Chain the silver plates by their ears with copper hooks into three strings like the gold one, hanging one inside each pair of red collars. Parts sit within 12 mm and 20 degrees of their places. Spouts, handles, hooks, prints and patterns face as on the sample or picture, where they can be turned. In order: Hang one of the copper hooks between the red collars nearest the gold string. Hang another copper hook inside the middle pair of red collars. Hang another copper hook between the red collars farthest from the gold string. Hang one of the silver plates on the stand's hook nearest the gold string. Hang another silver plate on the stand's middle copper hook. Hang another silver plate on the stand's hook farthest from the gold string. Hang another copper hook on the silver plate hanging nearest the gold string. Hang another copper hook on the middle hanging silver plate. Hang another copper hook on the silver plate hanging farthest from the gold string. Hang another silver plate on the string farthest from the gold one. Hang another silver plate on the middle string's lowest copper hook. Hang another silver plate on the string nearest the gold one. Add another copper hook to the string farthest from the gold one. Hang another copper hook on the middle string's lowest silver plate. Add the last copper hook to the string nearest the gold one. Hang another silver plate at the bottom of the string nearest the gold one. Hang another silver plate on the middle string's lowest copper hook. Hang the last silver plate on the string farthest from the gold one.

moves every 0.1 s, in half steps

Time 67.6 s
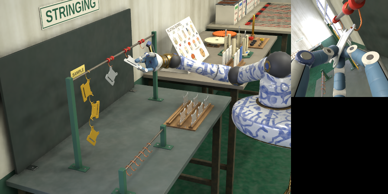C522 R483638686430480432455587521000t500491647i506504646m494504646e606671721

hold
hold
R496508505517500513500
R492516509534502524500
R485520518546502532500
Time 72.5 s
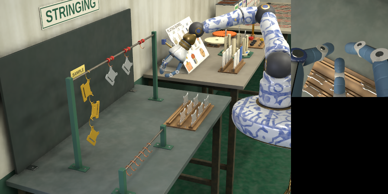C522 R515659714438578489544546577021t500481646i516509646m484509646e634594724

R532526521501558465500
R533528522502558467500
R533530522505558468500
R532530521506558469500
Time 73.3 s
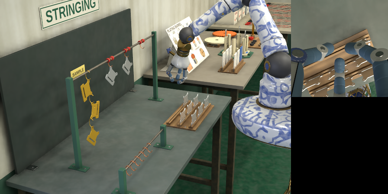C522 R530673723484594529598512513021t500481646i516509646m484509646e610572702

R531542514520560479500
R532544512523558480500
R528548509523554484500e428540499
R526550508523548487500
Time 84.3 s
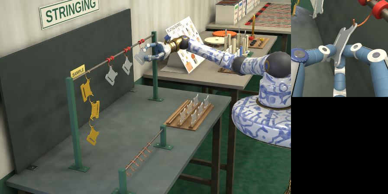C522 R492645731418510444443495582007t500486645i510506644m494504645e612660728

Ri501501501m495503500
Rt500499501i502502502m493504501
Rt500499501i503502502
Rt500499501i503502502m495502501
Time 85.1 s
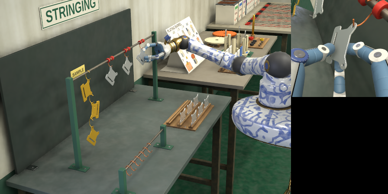C522 R492645730418510444443495582017t500483647i514508646m486508646e612660728

R516506512
R532512523
R546512529
R553506520502500499500
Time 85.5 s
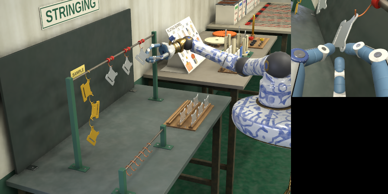C522 R499647735418510444443495582018t500483647i514509646m486508646e616662728

R561496502502500496500e558502509
R561492482504498491500t500497500i503501500m497502500e569486512
R541502451508498482500t500495500i504502500m496502500e562468516
R519512425514496472500e541454516
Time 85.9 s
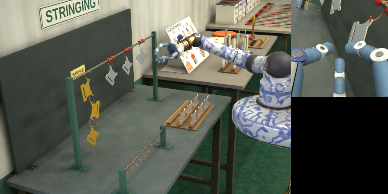C522 R509647729419520444443497582024t500480647i517510646m483510646e629659730

R504522406520496463500
R497524398526496460500
R496526396529494463500
R496526396534494467500
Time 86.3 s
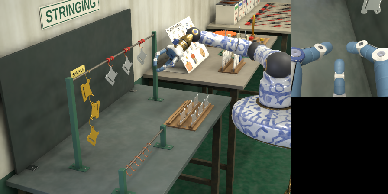C522 R509652708431550448439497579027t500478647i518510647m482510646e631644734

R498526395536494470500
R499524393537492472500
R502526393539492476500
R502526393541492479500
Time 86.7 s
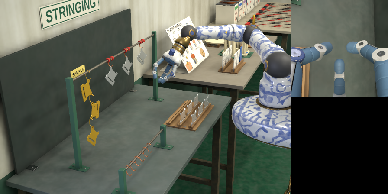C522 R509658686444574463434488574027t500478647i518510647m482510646e623622733

R503526392543492482500
R503526392543492487500
R505526391543492491500
R506526393543492494500e404416424
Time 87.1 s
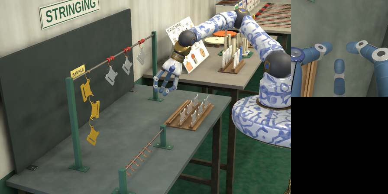C522 R509665663453587485429472564027t500478647i518510647m482510646e606600723

R505528391542492497500e397430411
R505530391542494501500e394444399
R505530391542494506500e394456386
R503530392540494510500e398472376
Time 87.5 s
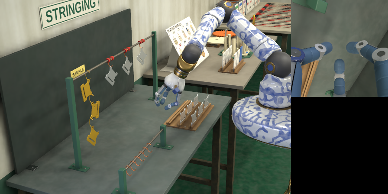C522 R510671641452587510426454549027t500478647i518510647m482510646e584588702

R503532392537492513500e400490368
R503534392536492519500e405508361
R503536392533494522500e413526354
R501538392531496526500e423542348
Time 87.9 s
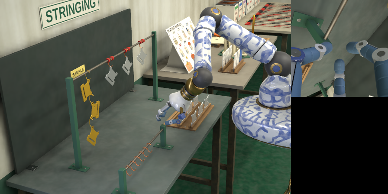C522 R510678620440575529433434532027t500478647i518510647m482510646e564589674

R499542393528496533500e435556346
R498544395525494536500e451568344
R496546396520496539500e466580347
R494548400517498541500e482590354
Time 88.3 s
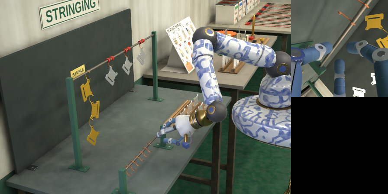C522 R509687598423551539452414518027t500478647i518510647m482510646e553602642

R489550416511498540500
R483548438508498535500e508572397
R477546467503498521500e511548430
R473540490501498511500e505532465
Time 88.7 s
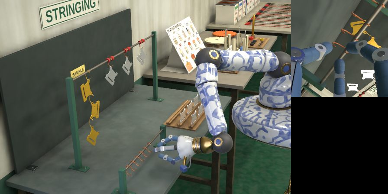C522 R505696587414532540471405513027t500478647i518510647m482510646e554617620

R480526502
hold
hold
hold
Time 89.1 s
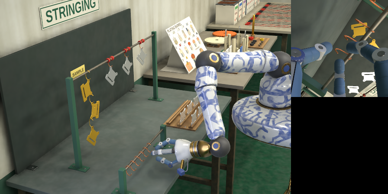C522 R503698588414531540472405513027t500478647i518510647m482510646e554619618

R495506516502500499500t500503500i498499500m502499500
R490510531503500498500t500505500i496498500m504498500
R487510533503498498500t500505500
R488508523505498497500t500505500i496498500m504498500
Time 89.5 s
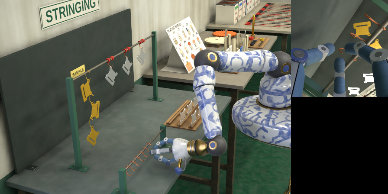C522 R501700593414531540471405510019t500483647i515509647m485509646e553619621

R487508514505498497500t500501499i498499499m501499499
R485508511t500502499i497498499m503498499
R488506507503500498500t500501500i499500500m501500500
R490504503t500502500i498499500m502499500
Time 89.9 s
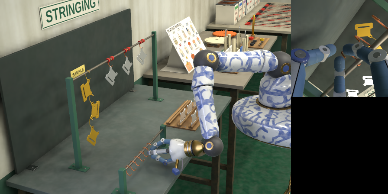C522 R498701595414531541469405507014t500485646i513508646m487508646e553620622

R494500501
Rt500500501m501499501
Rt500501499i498499499m501499499
Rt500501501i499499501m501500501
Rt500504500i497498501m504498500
Rm503498501
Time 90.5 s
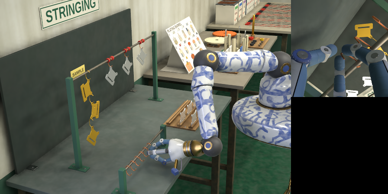C522 R497701595414531541469405507009t500487647i511506647m489507647e553620622

Rt500505500i496497500m504497500
Rt500505500i495497500m505497500
Rt500505500i495497500m505497500
R501498502498500501500t500501500i498499499m502499499
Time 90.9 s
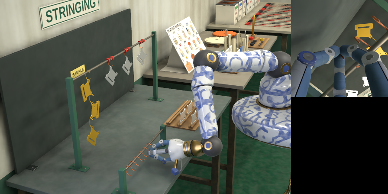C522 R498701595414531541469405507000t500493647i508504648m492504648e553620622

R500494504493502504500t500501499i496498497m503498497
R498488505489504504500
R496490509488504500500i497499498m503499498
R494494513493502495500
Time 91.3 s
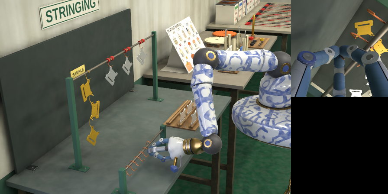C522 R497700596414532540471405514000t500492647i507504647m492504647e552618624

R492500514494500490500
R493504511493500483500
R495510507489500476500
R501516502488500470500
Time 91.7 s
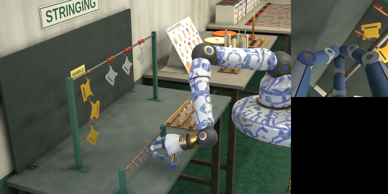C522 R496701598419544538461410519000t500492647i507504647m493504647e551615630

R512518493487500468500
R524516489486500471500
R534506483488500475500e498490529
R538490483491500480500
